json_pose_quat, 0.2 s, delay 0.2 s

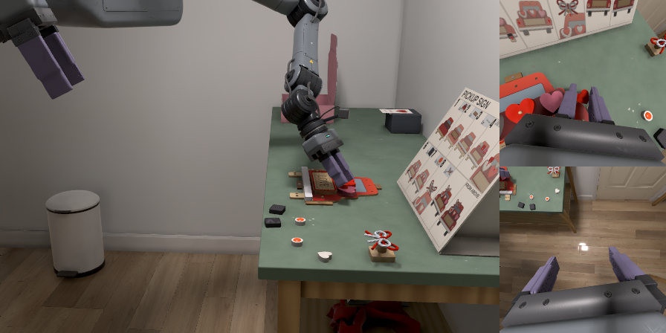R 353 -401 361, 32 30 -90, 70 -71 1, 94. L 469 261 63, 64 -2 -77, -3 -100 0, 25. Camera 953 -817 456, -55 78 -30, 82 58 0
{"right": {"position": [0.353, -0.401, 0.361], "rotation": [0.080, -0.901, -0.372, -0.210], "gripper": 0.094}, "left": {"position": [0.469, 0.261, 0.063], "rotation": [0.004, 0.941, -0.012, 0.339], "gripper": 0.025}}

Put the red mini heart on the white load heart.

{"right": {"rotation": [0.080, -0.900, -0.373, -0.210]}, "left": {"position": [0.427, 0.348, 0.063], "rotation": [-0.006, 0.941, 0.015, 0.338], "gripper": 0.014}}
